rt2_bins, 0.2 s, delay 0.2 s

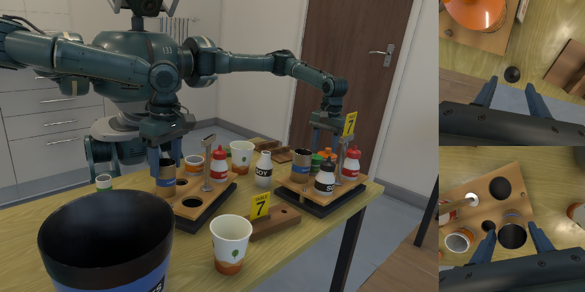R 450 -79 838, 0 0 -100, 43 -90 0, 60. L 436 487 781, 1 1 -100, -97 -24 -1, 52. Base. Camera 1054 -315 1155, -78 49 -37, 52 86 5

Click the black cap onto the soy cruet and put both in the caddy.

0 119 121 150 128 128 128 117 128 128 114 128 128 128 134 128 128 128
